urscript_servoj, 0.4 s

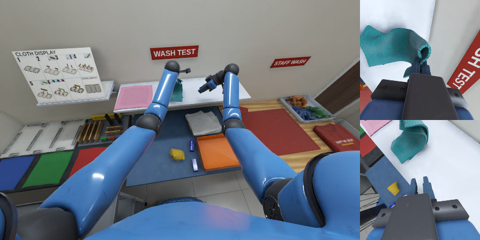R joints 12 51 66 38 -99 -59, 747 -220 1247, 33 55 -76, 86 -51 0, 19. L joints -22 62 48 -13 -69 107, 834 -45 1285, 69 -6 -72, 72 -7 69, 7. Torso joints 842. Base. Head -6 52. Camera 106 -8 1761, 61 -7 -79, -11 -99 0
servoj([0.2129, 0.8953, 1.1442, 0.6682, -1.7310, -1.0282]) # right
rq_move(204) # right
servoj([-0.3906, 1.0870, 0.8442, -0.2231, -1.2001, 1.8723]) # left
rq_move(236) # left
set_torso([0.842])
set_base([0.000, 0.000, 0.0000])
set_head([-0.1058, 0.9063])

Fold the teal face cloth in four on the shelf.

servoj([0.2393, 0.7608, 1.3969, 0.7039, -1.7379, -0.8988]) # right
rq_move(182) # right
servoj([-0.4009, 1.0480, 1.0214, -0.2091, -1.3508, 1.8539]) # left
rq_move(254) # left
set_base([0.000, 0.000, 0.0002])
set_head([-0.1047, 0.9077])
